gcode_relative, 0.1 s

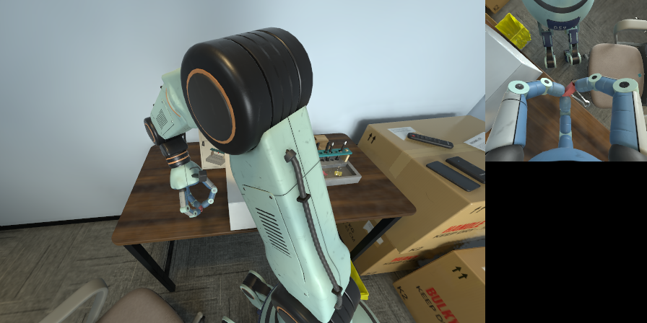R 296 -56 920, -49 17 -86, 57 81 -16, 17, tips 0 -12 130, 21 11 131, -13 6 131. Base. Head -58 42. Camera 32 139 1384, 40 -63 -67, -85 -53 0

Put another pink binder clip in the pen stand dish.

G91 G1 X-10.5 Y-21.8 Z13.0 A0.1 B0.1 C-2.6 S2.5
